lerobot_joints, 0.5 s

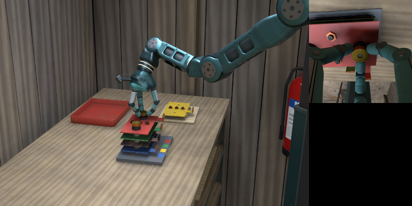R joints 71 45 59 40 -98 102, 323 -479 983, 0 0 -100, -96 -27 0, 27, tips 0 -23 151, 18 11 151, -19 11 151. Torso joints 771. Base. Camera 1003 840 1555, -45 -82 -34, -87 48 0
{"j1.pos": 70.6, "j2.pos": 44.7, "j3.pos": 58.7, "j4.pos": 40.5, "j5.pos": -97.9, "j6.pos": 101.8, "grip.pos": 18, "thumb_x.pos": 0.0, "thumb_y.pos": -22.9, "thumb_z.pos": 151.0, "index_x.pos": 18.3, "index_y.pos": 10.5, "index_z.pos": 151.2, "middle_x.pos": -18.5, "middle_y.pos": 10.7, "middle_z.pos": 151.4, "t1.pos": 771.0, "forward.pos": 0.0, "left.pos": 0.0, "turn_left.pos": 0.0}

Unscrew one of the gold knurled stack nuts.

{"j1.pos": 65.7, "j2.pos": 33.3, "j3.pos": 80.6, "j4.pos": 13.3, "j5.pos": -76.3, "j6.pos": 161.5, "grip.pos": 19, "thumb_x.pos": 0.0, "thumb_y.pos": -25.9, "thumb_z.pos": 152.0, "index_x.pos": 18.7, "index_y.pos": 10.8, "index_z.pos": 152.2, "middle_x.pos": -20.3, "middle_y.pos": 11.6, "middle_z.pos": 152.3, "t1.pos": 771.0, "forward.pos": 0.0, "left.pos": 0.0, "turn_left.pos": 0.0}
